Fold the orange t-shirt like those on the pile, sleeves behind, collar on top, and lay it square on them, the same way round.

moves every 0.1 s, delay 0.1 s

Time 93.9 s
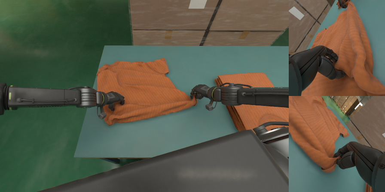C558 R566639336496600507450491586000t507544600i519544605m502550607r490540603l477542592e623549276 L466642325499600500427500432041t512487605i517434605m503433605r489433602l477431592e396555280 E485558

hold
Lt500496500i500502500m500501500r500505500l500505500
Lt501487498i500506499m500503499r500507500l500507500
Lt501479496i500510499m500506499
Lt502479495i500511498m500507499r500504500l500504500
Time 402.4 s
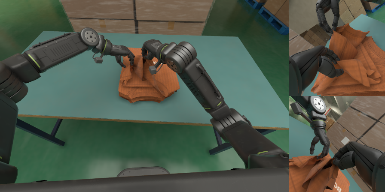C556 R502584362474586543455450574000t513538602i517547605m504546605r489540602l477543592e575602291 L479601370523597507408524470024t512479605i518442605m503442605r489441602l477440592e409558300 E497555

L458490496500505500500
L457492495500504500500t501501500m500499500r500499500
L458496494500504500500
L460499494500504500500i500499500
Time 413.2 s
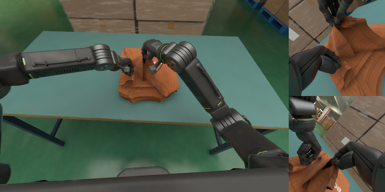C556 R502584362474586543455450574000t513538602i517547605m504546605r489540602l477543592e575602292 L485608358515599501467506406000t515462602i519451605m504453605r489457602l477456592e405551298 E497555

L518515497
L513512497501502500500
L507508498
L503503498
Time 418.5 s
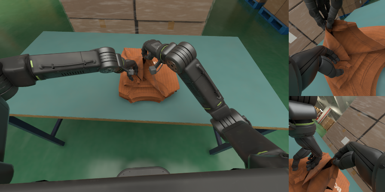C556 R502584362474586543455450574000t513538602i517547605m504546605r489540602l477543592e575602291 L488608357516599501465507407025t512479605i518441605m504442605r489441602l477440592e407553299 E497555

L492484497500502500500e493487496
L492487497
L493490497500501500500
L496494498
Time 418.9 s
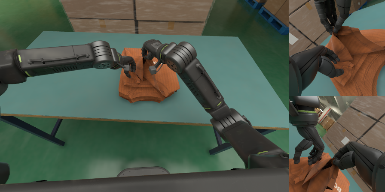C556 R502584362474586543455450574000t513538602i517547605m504546605r489540602l477543592e575602291 L485602356516599501463507407025t512479605i518441605m504442605r489441602l477440592e404549298 E497555

hold
L500498499
hold
hold
L495498499501502500500
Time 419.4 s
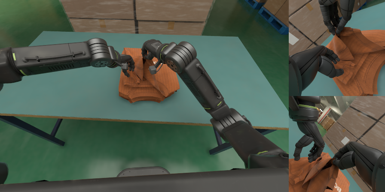C556 R502584362474586543455450574000t513538602i517547605m504546605r489540602l477543592e575602291 L484601356516599501462507408025t512479605i518441605m504442605r489441602l477440592e403548297 E497555

L489496499501505501500
L480493499502508501500
L474491499503511501500
L469491500504512501500
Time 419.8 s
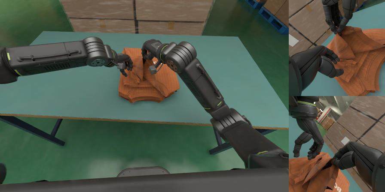C556 R502584362474586543455450574000t513538602i517547605m504546605r489540602l477543592e575602291 L481600356515599501458508410025t512479605i518441605m504442605r489441602l477440592e400547295 E497555

L468492501505513501500
L468493501504513501500
L469495502504513501500
R500499499500501500500 L469497502504514501500
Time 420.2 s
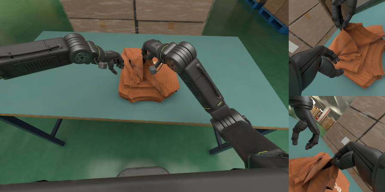C556 R502584362474586543455450574000t513538602i517547605m504546605r489540602l477543592e575602291 L470597356515599504445512418025t512479605i518441605m504442605r489441602l477440592e393546288 E497555

Re498499501 L468499503504515501500t500501500m500499500r501499500l500499500e488503486
R498500497501502500500 L467500504504516501500
R496501496502503500500 L466501505504517500500i500499500r500499500
R493502495502504501500 L466503505504518500500
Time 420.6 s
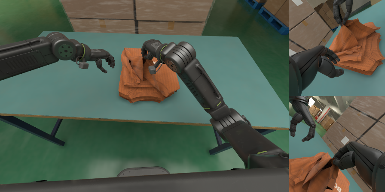C556 R502584362474586543456449574000t513538602i517547605m504546605r489540602l477543592e574602291 L459597358515599506431515429026t512480605i518441605m504441605r490441602l477439592e388548283 E497555

R491502495501504501500 L467503506504519499500
R489503494501504501500 L468504506505519499500
R489504494501504500500 L471504506505518499500
R487505492502504500500 L474506506504517499500
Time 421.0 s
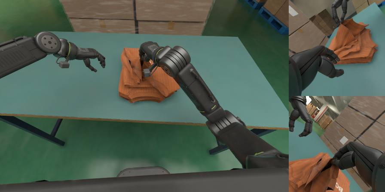C556 R499585361475585546460448575000t513538602i517547605m504546605r489540602l477543592e571604290 L447598360517598507417518447027t512480605i518440605m504441605r489440602l477439592e387553280 E497555

R484507490502506501500 L477507506503515499500
R480510487503507501500 L479510506502513499500
R476514485503508501500e478511491 L481511505501512498500
R474516483503508501500e478511490 L485511504501511498500
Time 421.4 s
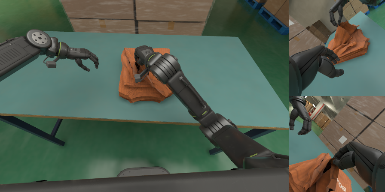C556 R494587358478584549466446577000t513538602i517547605m504546605r489540602l477543592e565608288 L439601363520598508409522464027t512480605i518440605m504441605r489440602l477439592e388557282 E497555

R474518483503509501500e476511488 L489509503501510499500
R476519484502509501500 L494506502501507500500
R477520484501508500500 L497503500500505500500
R478521485500508500500 L498501499500504500500
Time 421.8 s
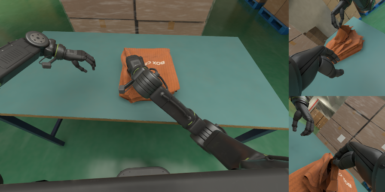C556 R485593353482582554474443578000t513538602i517547605m504546605r489540602l477543592e557612284 L434604364523597506406524475027t512480605i518440605m504441605r489440602l477439592e392560285 E497555

R480523486500508500500
R483524487500507500500 L500500499500503501500
R485525488501507500500
R488527489500506500500
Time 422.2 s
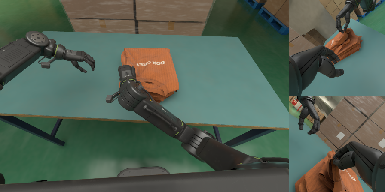C556 R478601348488582556482443580000t513538602i517547605m504546605r489540602l477543592e549615278 L433605364524597505405524479027t512480605i518440605m504441605r489440602l477439592e393561287 E497555

R491528490
R494525492500503500500
R497520494e500503494
R499511497
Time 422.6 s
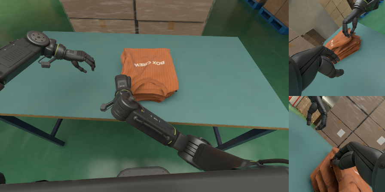C556 R474611345491582557487443581000t513538602i517547605m504546605r489540602l477543592e546618273 L433605364523597505405524480027t512480605i518440605m504441605r489440602l477439592e394561287 E497555

R500505498m501489495
hold
hold
R501499499
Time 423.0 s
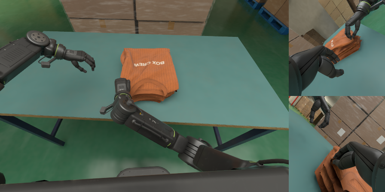C556 R473614345491582557487443581000t513538603i517547605m505547605r489540602l477543592e546618272 L433605364523597505405524480027t512480605i518440605m504441605r489440602l477439592e394561287 E497555

Rt504530481
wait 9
R501501499
R502502499t503524486i499482492m499491496r500502500l499501500
R502502499500501500500t501509496i500492497m499497498r500505500l499504500
R502502499t499495501i500499499m499501499r500507500l499507500
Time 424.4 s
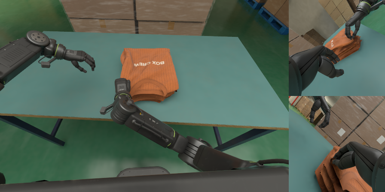C556 R474614345491582557487443581000t514538603i517548606m505547605r489541602l477543592e546618272 L433605364523597505405524480027t512480605i518440605m504441605r489440602l477439592e394561287 E497555

Rt499490502i500503500m499505500r500507500l500509500
R501500498i500501500m499503500l500505500
Rt500489501i500507500m499507500r500508500l500506500
R501499497t500497500i500502500m500502500r500504500l500503500
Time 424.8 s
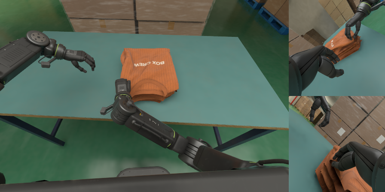C556 R474615345492582557488443581008t512530604i518549606m503550605r489548602l477551592e546618272 L433605364523597505405524480027t512480605i518440605m504441605r489440602l477439592e394561287 E497555

R501499497t500494500i500507500m500506500r500508500l500507500
R501499497m500505500l500506500
hold
hold
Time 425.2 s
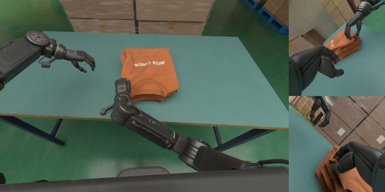C556 R474615344492582557488443581020t512523605i518556606m503556605r489557602l477558592e546619272 L433605364523597505405524480027t512480605i518440605m504441605r489440602l477439592e394561287 E497555

hold
R501499499500500501500
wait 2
R501497491t500499500i500501500
R500495484500499500500t500498500i500502500m500501500r500501500l500501500
R502487478499497499500e500505489
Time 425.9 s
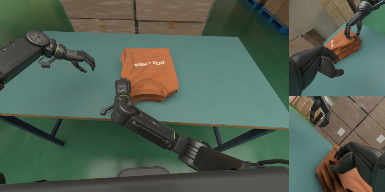C556 R474614343491582557488443581024t512521605i518558606m503558605r489558602l477560592e546619271 L433605364523597505405524480027t512480605i518440605m504441605r489440602l477439592e394561287 E497555

R505478479498494499500m500502500r500502500l500502500e499505489
R510469485496491499500e501502496
R514465492496489499500e506498507
R519470499496489499500e513495514
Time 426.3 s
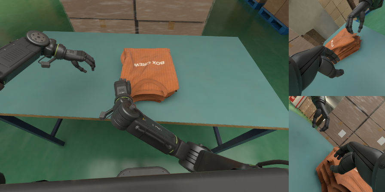C556 R475608337489583554483445582027t512520605i518559606m503560605r489560602l477561592e546620268 L433605364523597505405524480027t512480605i518440605m504441605r489440602l477439592e394561287 E497555

R523477504497489499500t500499500i500501500
R527483508497489499500
R532487512497489499500
R537489515497489499500
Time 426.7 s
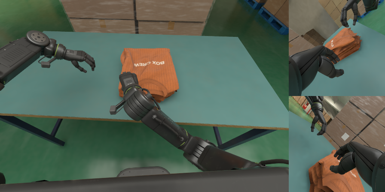C556 R482600337483586548471449581028t512519605i518560606m503560605r489560602l477562592e553619272 L433605364523597505405524480027t512480605i518440605m504441605r489440602l477439592e394561287 E497555

R541490517497489499500l500501500
R543491517498489499500
R545492517498490499500
R546493517498490499500
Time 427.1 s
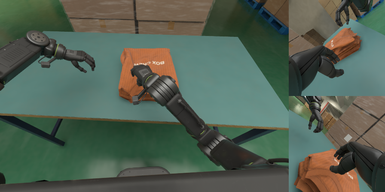C556 R495596343478588543459452578029t512519605i518560606m503560605r489560602l477562592e566615277 L433605364523597505405524480027t512480605i518440605m504441605r489440602l477439592e394561287 E497555

R547494517497490499500t501499500r500501500
R546496514497489499500
R544497512497489499500
R542498510498490499500
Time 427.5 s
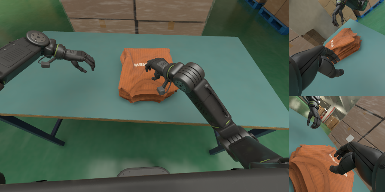C556 R510595348475589537449455573029t513518605i518560606m503560605r489561602l477563592e583609278 L433605364523597505405524480027t512480605i518440605m504441605r489440602l477439592e393561287 E497555

R541498509498491499500
R541500508499492499500
R541500508499492499500
R541502508499491499500
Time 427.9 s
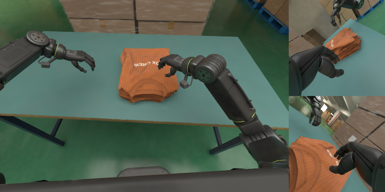C556 R524595352472591532440458568030t513518605i518560606m503560605r489561602l477563592e596601276 L433605364523597505405524480027t512480605i518440605m504441605r489440602l477439592e393561287 E497555

R540503508498491499500
R540504507498491499500
R540504507498492498500
R541505506499492498500
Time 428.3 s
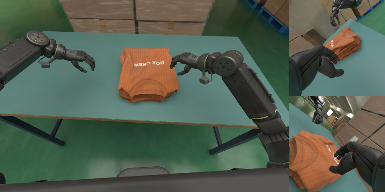C556 R538596355470592527432460561030t513518605i518560606m503560605r489561602l477563592e605595273 L433605364523597505405524480027t512480605i518440605m504441605r489440602l477439592e393561287 E497555

R541506506499491498500
R541508505499491498500
R540509505499491498500
R540510504499492498500
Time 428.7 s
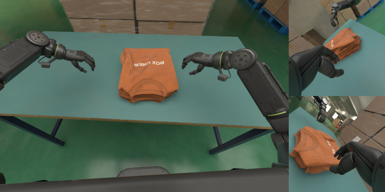C556 R552598357470593522425462554030t513518605i518560606m503560605r489561602l477563592e610590271 L433605364523597505405524480027t512480605i518440605m504441605r489440602l477439592e393561287 E497555

R539510503498492498500
R534509502499493498500
R526507501499494499500e503492504
R515504500e503493503
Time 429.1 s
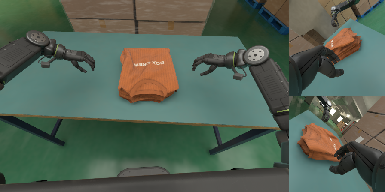C556 R565602358470594518419465547030t513518605i518560606m503560605r489561602l477563592e611589271 L433605364523597505405524480027t512480605i518440605m504441605r489440602l477439592e393561287 E497555

R507502499
hold
hold
hold
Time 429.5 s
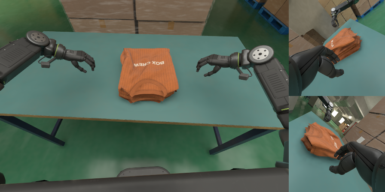C556 R569603358469594516418465545030t513518605i518560606m503560605r489561602l477563592e612587272 L433605364523597505405524480027t512480605i518440605m504441605r489440602l477439592e393561287 E497555

R500499499
Lt501501500
Lt513495500i500491501m500496501r500499500
Lt534479493i502472497m499478503r500490501l499496500
Lt542462480i503455488m500452496r498472501l495485497
Lt530451467i504452478m500441482r497450488l492471491
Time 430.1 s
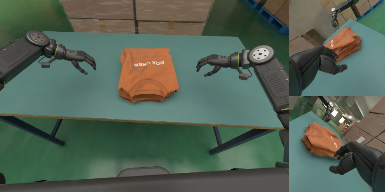C556 R569603358470594516418465545030t513518605i518560606m503560605r489561602l477563592e612587272 L433605364523597505405524480032t536469603i519422605m503427608r489434603l476436592e393561287 E497555

Lt501449462i503467479m501455478r497452480l492469485
Lt491467474i502485488r498469481l495477486
Li501495495m500492492
Lt494496499i500498498r499495495l499494494
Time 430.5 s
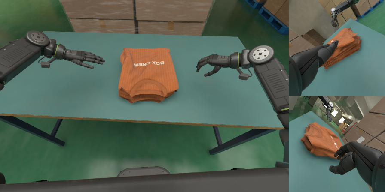C556 R569603358470594516418465545030t513518605i518560606m503560605r489561602l477563592e612587272 L433605364523597505405524480026t551415563i522381583m504373588r486381585l468402577e393561287 E497555

Lt497499501i500498497l499496495
L504499500501497499500
L509499501501493498500t499499500
L515499502502488496500i500499499e493500493
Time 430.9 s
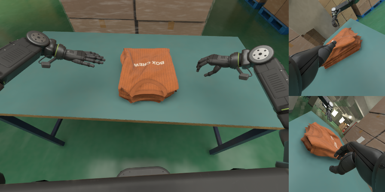C556 R569603358470594516418465545030t513518605i518560606m503560605r489561602l477563592e612587272 L434605364523597505405524479025t547413563i522380583m503371586r485378582l467397572e393561287 E497555

L521498504503484495500i500498498e491499490
L524498505503481495500t501500500i500499498
L525498506503480495500t499500500i500498498
L525499506503479495500t499500500
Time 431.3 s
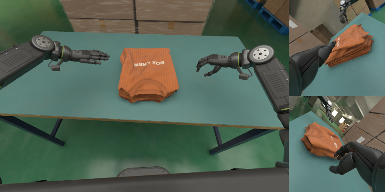C556 R569603358469594516418465545030t513518605i518560606m503560605r489561602l477563592e612587272 L441604367526596513412529462025t548413562i522380582m503371586r485378582l467397571e390560284 E497555

L526499507504479494500i500499498
L526499507504480494500t500499500i501499498
L526498508504480495500
L526499508503480495500i500499499e505476510
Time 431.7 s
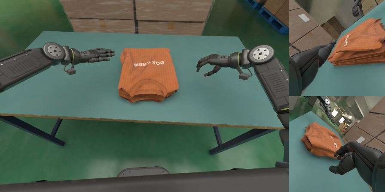C556 R569603358470594516418465545030t513518605i518560606m503560605r489561602l477563592e612587272 L450604370528593523426536443024t547413562i522380583m503371586r485378582l467397571e388559282 E497555

Re498501502 L527499508503481496500i500498498e513458519
Re498501501 L529500503502487496500i500499498e512478516
L522499503503490498500i500498498e507515506
L515500504502490499500t499500500e503538499
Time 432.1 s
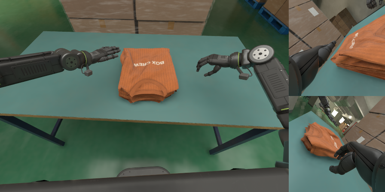C556 R569603358469594516418465545030t513518605i518560606m503560605r489561602l477563592e612587272 L459605373527591531441541430024t547413562i522380582m503371586r485378582l467397571e391550286 E497555

L509500507503488499500i500499498e504539498
L512501508503488499500i500499498
L522504510503486499500
L529506513503482499500i500499499
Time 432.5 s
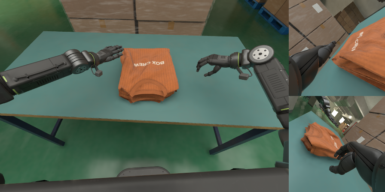C556 R569603358470594516418465545030t513518605i518560606m503560605r489561602l477563592e612587272 L464605375523590536451543424024t546413562i522380583m503371586r485378582l467397571e393562286 E497555

L532508515503479499500i500498498
L530510514504478499500i500499498
L526513512504479499500i501498498
L522516510504480499500
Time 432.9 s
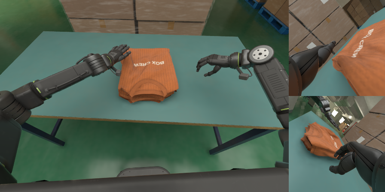C556 R569603358470594516418465545030t513518605i518560606m503560605r489561602l477563592e612587272 L474608381515589543471545416024t546413562i522380582m503371585r485378582l467397571e402576291 E497555

L516522507503482499500i500499498
L510527504502486500500i500499498e528523503
L505530502501490500500e521518500
L503527500i500499499
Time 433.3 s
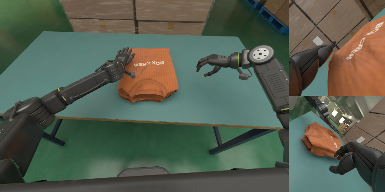C556 R569603358469594516418465545030t513518605i518560606m503560605r489561602l477563592e612587272 L479616384507588548489548413024t546413562i522380583m503371585r485378582l467397571e414586293 E497555

L501517499501497500500i500498498
Li500499498
L499501499i500498498
Li500500499
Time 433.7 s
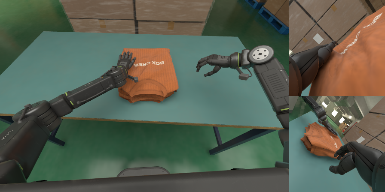C556 R569603358469594516418465545030t513518605i518560606m503560605r489561602l477563592e612587272 L479622384505587548492549413025t546413562i522380582m503371585r485378582l467397571e418590292 E497555

hold
Li500501501
hold
L499499499
L498499499
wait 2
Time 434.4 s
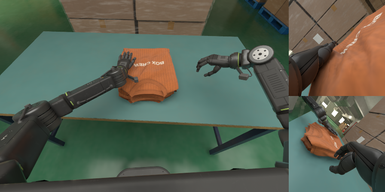C556 R569603358469594516418465545030t513518605i518560606m503560605r489561602l477563592e612587272 L479622384505587549492549413025t546413562i522380581m503371585r485378582l467397571e418590292 E497555

hold
L499500499
L499502499
L499505499
L500506499
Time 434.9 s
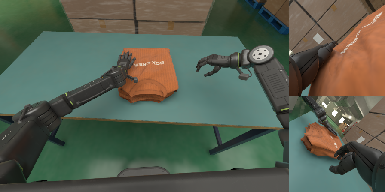C556 R569603358469594516418465545030t513518605i518560606m503560605r489561602l477563592e612587272 L479622384505587549492549413025t546413562i522380582m503371585r485378582l467397571e417590292 E497555

L500507499
L499506499
L499506499
L499506499
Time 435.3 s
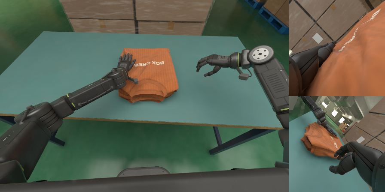C556 R569603358469594516418465545030t513518605i518560606m503560605r489561602l477563592e612587272 L479625384505587548492549413025t546413562i522380582m503371585r485378582l467397571e418591291 E497555

L500507499
L499507499500500501500
L499507499
L499507499
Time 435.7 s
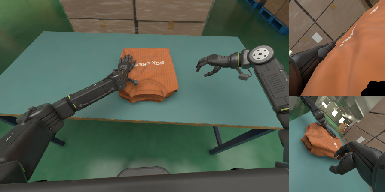C556 R569603358469594516418465545030t513518605i518560606m503560605r489561602l477563592e612587272 L479627384505587549492549413025t546413562i522380581m503371585r485378582l467397571e419592291 E497555

L499507499
L499506499
L499507499r500500499
L499507499t501500501
